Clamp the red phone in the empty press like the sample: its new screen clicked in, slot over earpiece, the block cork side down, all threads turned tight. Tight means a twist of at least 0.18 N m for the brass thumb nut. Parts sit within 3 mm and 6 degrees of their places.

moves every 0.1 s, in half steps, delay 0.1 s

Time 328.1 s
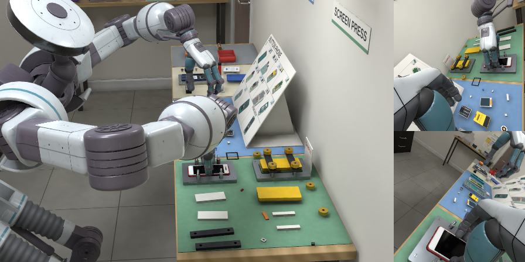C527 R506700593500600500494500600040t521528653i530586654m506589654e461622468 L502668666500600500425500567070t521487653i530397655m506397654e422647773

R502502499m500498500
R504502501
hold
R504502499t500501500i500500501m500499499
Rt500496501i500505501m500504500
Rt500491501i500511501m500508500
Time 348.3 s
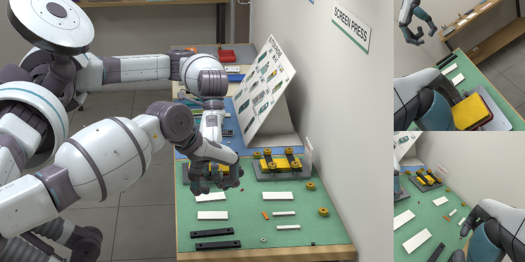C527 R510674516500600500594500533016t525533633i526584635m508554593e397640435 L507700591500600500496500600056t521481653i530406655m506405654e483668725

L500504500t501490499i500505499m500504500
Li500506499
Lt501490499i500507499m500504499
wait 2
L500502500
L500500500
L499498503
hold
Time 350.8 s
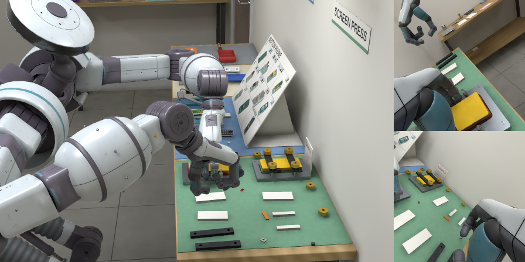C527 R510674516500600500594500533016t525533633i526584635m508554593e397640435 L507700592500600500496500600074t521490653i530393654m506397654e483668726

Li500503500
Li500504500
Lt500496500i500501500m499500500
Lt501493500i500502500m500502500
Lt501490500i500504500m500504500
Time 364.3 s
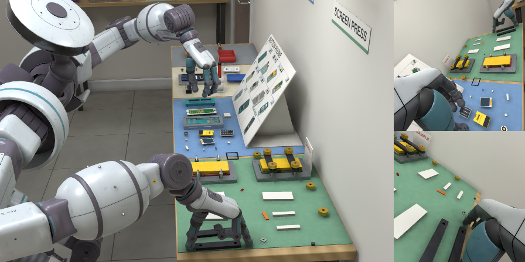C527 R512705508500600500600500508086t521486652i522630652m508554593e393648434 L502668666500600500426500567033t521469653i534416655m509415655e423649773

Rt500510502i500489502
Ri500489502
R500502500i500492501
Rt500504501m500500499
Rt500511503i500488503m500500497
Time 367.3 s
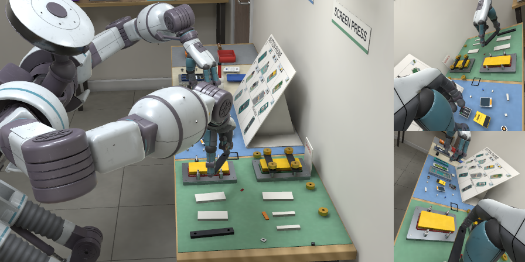C527 R514682574500600499529501596074t521494654i521621655m509555579e447616458 L502668666500600500426500567033t521469653i534416655m509415655e423649773

R504512588502454499500e587506564
R503520567502464499500e567514550
R502536546503476501500
R503542525501488502500
R501536508500496500500
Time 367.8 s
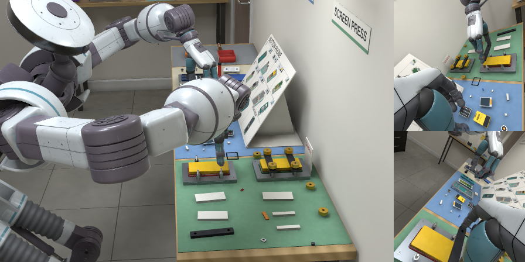C527 R515689593499600499496501600074t521494654i521621655m509555579e463620471 L502668666500600500426500567033t521469653i534416655m509415655e423649773

R498524501
hold
R500502500
hold
hold
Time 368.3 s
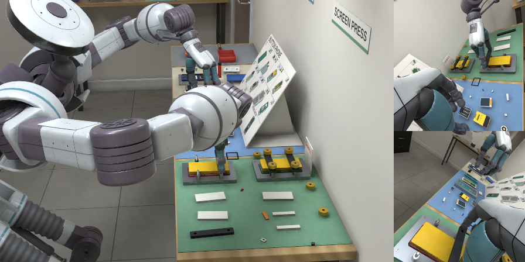C527 R515693593499600499495501600074t521494654i521621655m509555579e464621471 L502668666500600500426500567033t521469653i534416655m509415655e423649773

hold
R501502502
R501504502503500501500
R503506501
R502506499
R500504500
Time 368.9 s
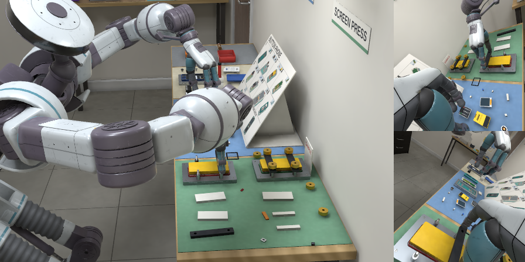C527 R515694593499600500495500600074t521494654i521621655m509555579e464622471 L502668666500600500426500567033t521469653i534416655m509415655e423649773

R498504501
R500504500
R500504500
hold
hold
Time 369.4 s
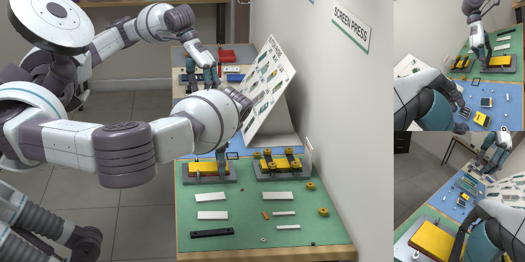C527 R515695594499600500495500600074t521494654i521621655m509555579e464622471 L502668666500600500426500567033t521469653i534416655m509415655e423649773

hold
R500504500
R500508500
R500510500
R502508499t501514502i501485502
R500506500t500505501i500495501
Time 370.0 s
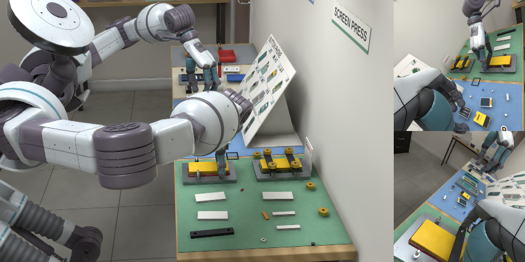C527 R515697593499600500495500600074t521494654i522620655m509555579e465623471 L502668666500600500426500567033t521469653i534416655m509415655e423649773

R500502500t500499500i500501500
hold
Ri500501500
Rt500499500
Rt500498500i500502500
Rt500495499i500506499m500499504
Rm500499508
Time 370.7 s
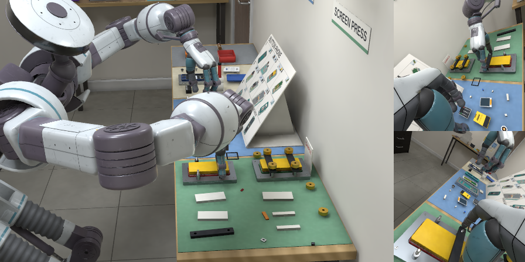C527 R515697593499600500495500600081t521489653i521626654m509555580e465623471 L502668666500600500426500567033t521469653i534416655m509415655e423649773

Rm500498509
Rm500500508
Rt500499500m500501506
hold
Ri500502499
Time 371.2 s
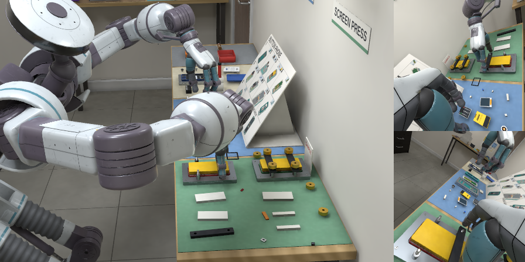C527 R515697593499600500495500600085t521486652i522628653m508554592e465623471 L502668666500600500426500567033t521469653i534416655m509415655e423649773

Rm500500501
hold
hold
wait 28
R500496500
R500472500
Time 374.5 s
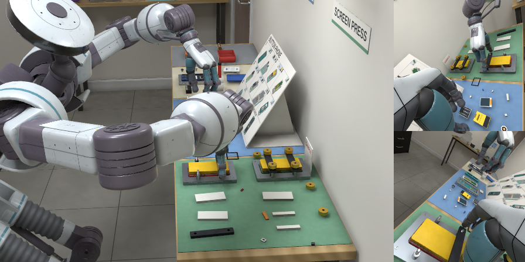C527 R515697593499600500495500600083t521487652i522625654m508554593e465623471 L502668666500600500426500567033t521469653i534416655m509415655e423649773

R500444494500504500500
R495428468500520500500
R491432435500538500500
R488452402500556500500e394478425
R486476380498568501500e376496415
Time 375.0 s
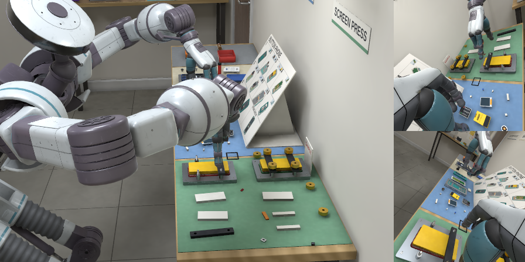C527 R514681581499600500522500598083t521487652i522625654m508554593e449615460 L502668666500600500426500567033t521469653i534416655m509415655e423649773

R486488373498572501500
R487492375499572498500
R487500377497574499500
R487506375498574501500e394556449
R487512375498574501500
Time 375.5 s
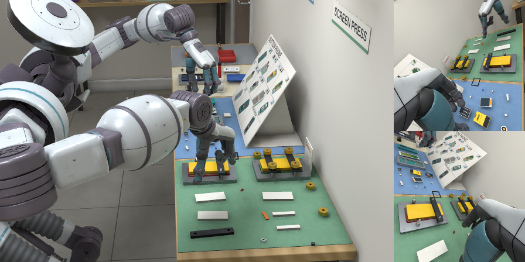C527 R510680546499600501579500561083t521487652i522625654m508554593e416624442 L502668666500600500426500567033t521469653i534416655m509415655e423649773

R487518375496572501500
R490534389496564499500
R491552412496552499500
R496568448496530501500
R499574479496510501500
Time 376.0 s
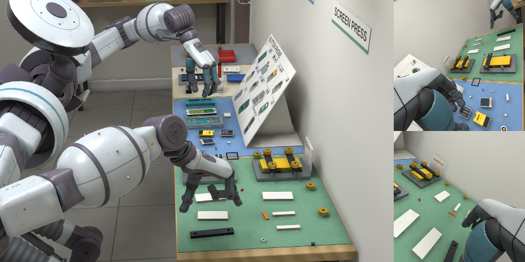C527 R508690521500600502599500514083t521487652i522625654m508554593e398640435 L502668666500600500426500567033t521469653i534416655m509415655e423649773

R501566496496502501500
R500548500
R501524502
hold
hold
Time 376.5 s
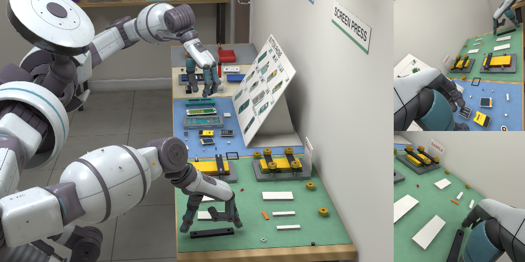C527 R508701520499600500599501513083t521487652i522625654m508554593e399641435 L502668666500600500426500567033t521469653i534416655m509415655e423649773

hold
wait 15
R501504497
R501508497
R502512499499500498500
R502510499
